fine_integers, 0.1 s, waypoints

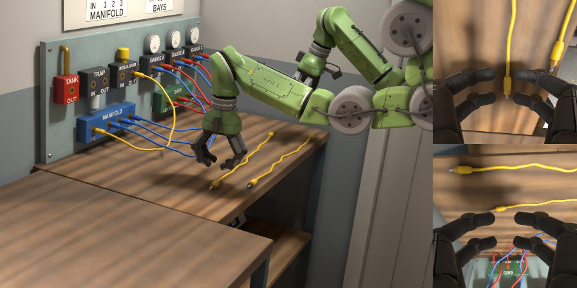R 433 -202 140, 31 0 -95, 0 100 0, 23, tips 19 -19 131, 18 19 131, -18 19 130, -18 -19 131. L 471 227 45, 0 0 -100, -100 -10 0, 22, tips 19 19 131, 18 -19 131, -18 -19 130, -18 19 131. Base. Camera -131 1524 589, 40 -86 -32, -89 -45 9
43314,-20201,14029,58,28296,-16,2265,1855,-1919,13076,1842,1946,13054,-1842,1868,13026,-1842,-1924,13099,47058,22666,4486,-23248,21091,23,2230,1853,1915,13080,1842,-1914,13061,-1842,-1927,13042,-1842,1948,13059,0,0,0

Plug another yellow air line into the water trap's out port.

43338,-20197,14019,77,28383,-120,2288,1879,-1998,13073,1842,1998,13041,-1842,1858,13033,-1842,-1914,13106,46757,22896,15,-23161,21158,-55,2329,1878,1863,13083,1842,-1905,13068,-1842,-1925,13033,-1842,1926,13048,-43,6,0
